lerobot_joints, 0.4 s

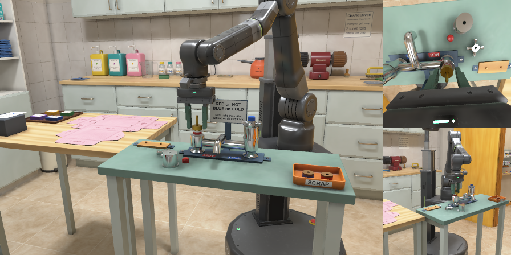R joints 54 31 77 0 72 -31, 306 -448 919, 0 0 -100, -39 -92 0, 40. Torso joints 328. Camera 1239 -562 1175, -96 10 -27, 11 99 -3
{"j1.pos": 53.9, "j2.pos": 31.1, "j3.pos": 76.9, "j4.pos": 0.2, "j5.pos": 72.1, "j6.pos": -31.1, "grip.pos": 36, "t1.pos": 327.9}

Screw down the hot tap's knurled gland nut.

{"j1.pos": 53.8, "j2.pos": 31.2, "j3.pos": 76.8, "j4.pos": 0.0, "j5.pos": 72.4, "j6.pos": -84.7, "grip.pos": 36, "t1.pos": 327.9}
